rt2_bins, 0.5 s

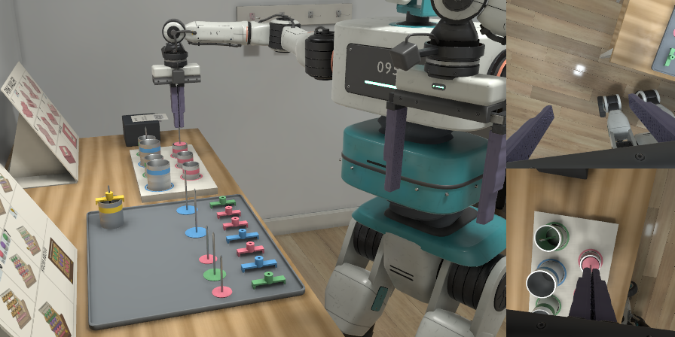R 148 -707 917, 0 0 -100, -91 41 0, 2. L 362 247 1056, 0 0 -100, 0 -100 0, 128. Base. Camera 991 607 1351, -61 -71 -35, -76 65 -1

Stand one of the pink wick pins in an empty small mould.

0 128 128 97 128 128 128 206 128 128 128 128 128 128 0 128 128 128
